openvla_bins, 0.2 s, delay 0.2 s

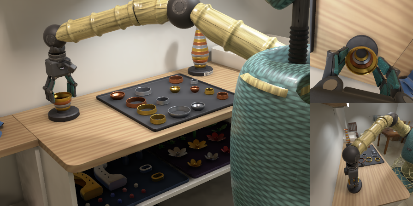R -356 -30 1701, 0 90 43, -77 27 -57, 78. Camera 669, -5 -93 -37

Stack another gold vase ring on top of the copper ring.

129 128 130 128 128 128 172
